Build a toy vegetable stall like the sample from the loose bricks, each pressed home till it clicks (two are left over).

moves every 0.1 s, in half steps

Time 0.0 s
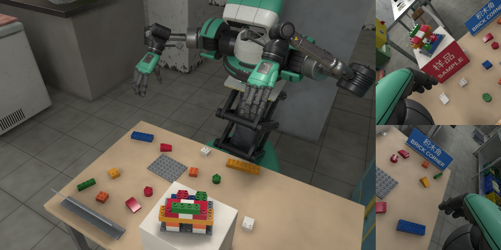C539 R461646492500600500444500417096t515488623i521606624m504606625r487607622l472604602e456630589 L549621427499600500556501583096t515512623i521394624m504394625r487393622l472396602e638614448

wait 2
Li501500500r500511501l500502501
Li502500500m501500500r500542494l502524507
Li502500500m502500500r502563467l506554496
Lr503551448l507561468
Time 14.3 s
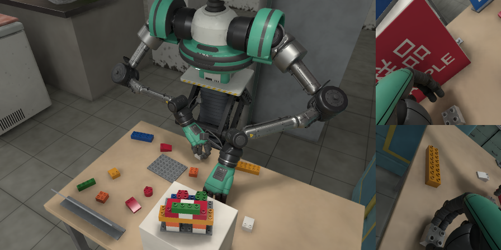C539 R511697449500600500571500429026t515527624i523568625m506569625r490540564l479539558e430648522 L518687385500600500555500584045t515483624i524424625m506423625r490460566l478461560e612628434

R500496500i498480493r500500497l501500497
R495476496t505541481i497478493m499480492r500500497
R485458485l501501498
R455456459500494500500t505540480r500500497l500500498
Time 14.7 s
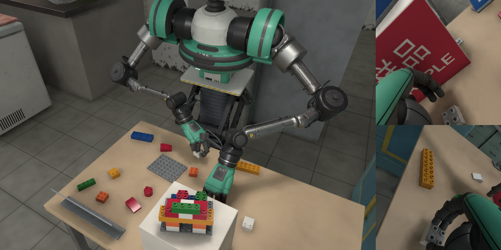C539 R509692447500600500571500429025t515528624i523568625m506568625r491540561l479540555e429647520 L518687385500600500555500584045t515483624i524424625m506423625r490460566l478461560e612628434

R427466433500490500500
R409474417500490500500r499500497l500500498
R406482415500490500500
R409494417499488498500
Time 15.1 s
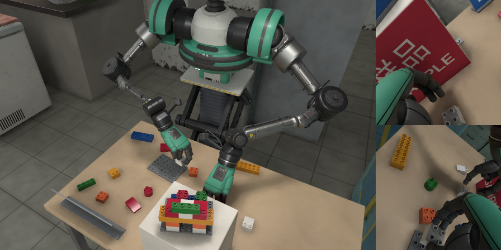C539 R492686432500600500576500435025t515529624i522569625m506569625r490540558l479540553e424639514 L518687385500600500555500584045t515483624i524424625m506423625r490460566l478461560e612628434

R421506427497490499500i499477492r500501499l500501499
R452522453
R480532481500498500500
R496526497m499479491r500501499l500501499
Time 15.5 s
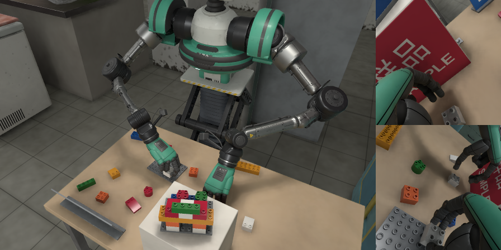C539 R480691421501600500579499438025t515529624i525568625m506569625r490541557l478541552e425638510 L518687385500600500555500584045t515483624i524424625m506423625r490460566l478461560e612628434

hold
R501500502
Rr500501499
R498500501 L500502500
R497508504499500498500 L504516500
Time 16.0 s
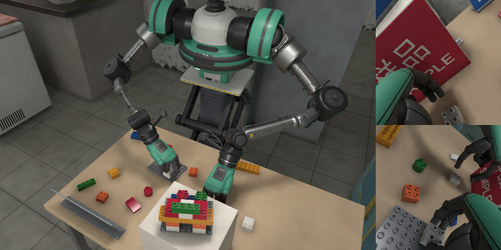C539 R480691421501600499579499438025t515529624i525568625m506569625r490542556l478542551e425638510 L518687385500600500555500584045t515483624i524424625m506423625r490460566l478461560e612628434

R494514506498498496500 L510530501500502500500
R496514505 L508530502
R498508501 L503520501
R500506500 L500516500
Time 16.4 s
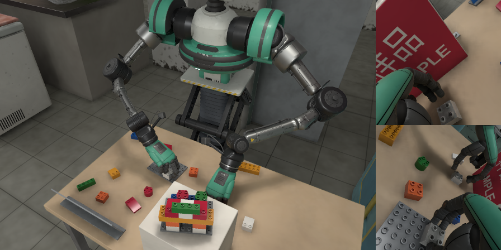C539 R480694422502600499579497439025t515529624i525568625m506569625r490542556l478542551e425639511 L519693385501600500555500583045t515483624i524424625m506423625r490460566l478461560e612629435

R499508503 L500518500t500497500i500503500m500502500
R499514503 L500516500t500491500i500509500m500508500
R497520504 L500512500t500488500i500511500m500512500
R497524504 Lt500494499i500502499m500502499r500500499l501500499
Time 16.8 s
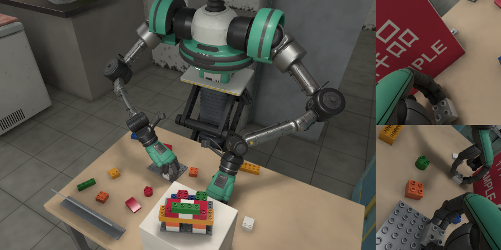C539 R480695422503600498579497439025t515529624i525568625m506569625r490542556l478542551e425639512 L519696385500600500555500583030t515476624i524431626m506430625r490460566l478461560e611630435

R497524504503500501500 L499502498t501482495i499508497m500507497r500500497l501500497
Lt503467487i498516495m500514494
Lt505460482i497522493m499520492r500500497l501500497
Lt505462483r500500497l501500497
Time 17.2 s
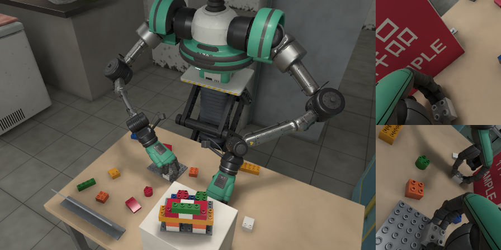C539 R480695422503600498579497439025t515529623i525568625m506569625r490542556l478542551e426639512 L519696385500600500555500583026t515472623i523432625m506431624r490460563l479461557e611630435

Lt505461482i498522493m499520492r500500497
Lr500500497l500500498
Lt505462482r500500497l500500498
Lt504464484i498519493m500517493l500500498
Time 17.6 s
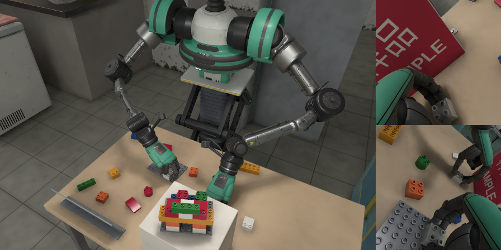C539 R480695422503600498579497439025t515529623i525568625m506569625r490542556l478542551e426639512 L519696385500600500555500583025t515472624i524433625m505432624r490460560l479461554e611630435

L498502496t504468487i498517494m500515494r500499498l500499498
Lt503471489i498516495m500514495r500499498
Lt503473490i498514496m500513496l500499499
Lt503474491m500512496r500499499l500499499
Lt503475492i498513497
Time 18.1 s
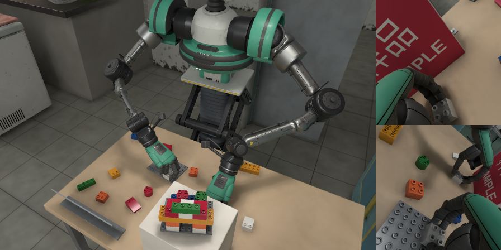C539 R480695422503600498579497439025t515529623i525568625m506569625r490542556l478542551e426639512 L519696385500600500555500583026t515473624i524432625m506432625r490459557l478459552e611630435

R497518504t502522493i498489497m500489496 Lt503477492m500511496r499499499l500499499
R499508503t500501500i500499500m500499500 Li498512496r499499499
R498504501t500499500i500501500m500501500 L499494498t504466486i498518494m499516494r500498499
R500502500t500499500i500501500m500501500 L498478501t505460482i497521493m499519492
Rt500499500i500502500m500502500 L484464513t505458480i497523492m499521491r500499500
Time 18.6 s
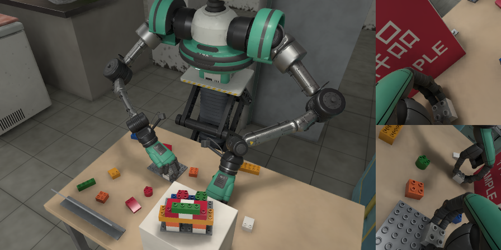C539 R480695422502600499579498439029t515526624i525570625m506571625r490542556l478542551e425639511 L519695385500600500555500583025t515473624i524433625m506432625r490457556l478458551e612630435

R499500503t500498500i500502500m500502500 L463462532
R496486502t500493500i500505500m500505500r500500503l501498502 L443470550
R492464502r500499503l501497503 L431480561
R467452502t500493500i499505500m500506500r500498507l500498505e474474507 L423490567e442534491
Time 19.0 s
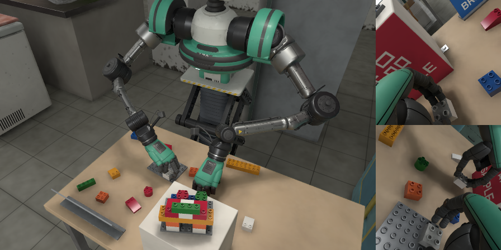C539 R479693422502600499579498439037t515522624i525574626m506574625r490542557l479540552e424638512 L510688392500600500555500583025t515473624i523433625m506432625r490457556l478458551e606633434

R427452508i499502500m500503500r500500504l500499504 L421494568499500498500
R393460513501500502500m500500501r500499503 L423494567
R379472516m500498500r500500502l501500502 L421492568
R374480516 L423492567500502500500
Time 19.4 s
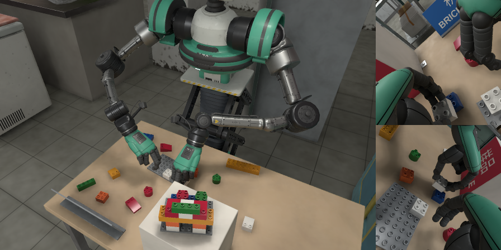C539 R459683424501600499579498439045t515517624i524577625m506577626r490540563l479539557e417632518 L491687409501600500555500583025t515473624i523433625m506432625r490457556l478458551e591641433

R372482516r500500502l500500502 L423494567e421524505
R372482516501500502500t500500501r500500502 L423494567
R372482516 L423494567
R374484516504500503500l500500501 L431504561
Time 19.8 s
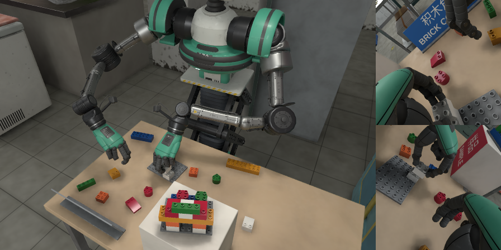C539 R432679428501600499579499439045t515517625i524577625m506576625r490541565l478539559e413627523 L475685423501600500556499583025t515473624i523433625m506432625r490457556l478458551e574646435

R378484514 L445516549499500498500
R399486512 L465526533
R427490508 L484530516
R457494505e494486494 L496524505
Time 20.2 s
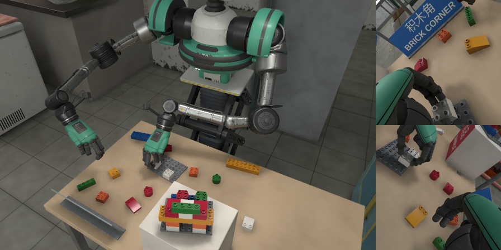C539 R410676431501600500579499439045t515517625i524577625m506576625r490541566l478539560e411624522 L467690431502600500556499583025t515473624i523433625m506432625r490457556l478458551e565649439

R483496502 Le503498496
hold
hold
hold
hold
